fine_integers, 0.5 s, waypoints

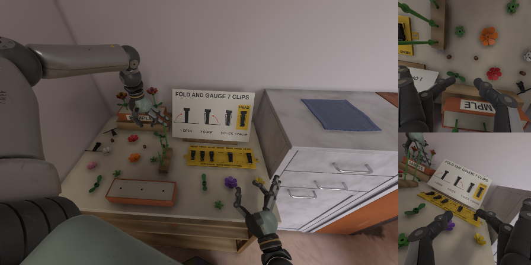R 432 -24 892, 84 54 2, 46 -75 48, 44, tips 0 -32 145, 23 103 129, 0 30 147, -23 103 129. L 548 483 924, -2 -4 -100, -39 92 -3, 34, tips 0 27 145, 23 -101 131, 0 -25 147, -23 -101 131. Base. Head 23 44. Camera 130 34 1416, 66 28 -70, 39 -92 0
43151,-2371,89214,-18647,-10991,-22074,4411,0,-3202,14502,2303,10251,12928,0,2979,14657,-2303,10253,12930,54763,48290,92449,6197,-30544,515,3402,0,2676,14470,2303,-10094,13073,0,-2496,14684,-2303,-10091,13076,0,0,0,4004,7707

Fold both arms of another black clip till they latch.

43145,-2371,89218,-18648,-10976,-22083,4392,0,-3230,14511,2303,10242,12936,0,2941,14606,-2303,10169,12953,48077,64784,86757,6347,-30635,906,3414,0,2686,14463,2303,-10323,12849,0,-2507,14678,-2303,-10266,12910,2,1,2,4002,7707
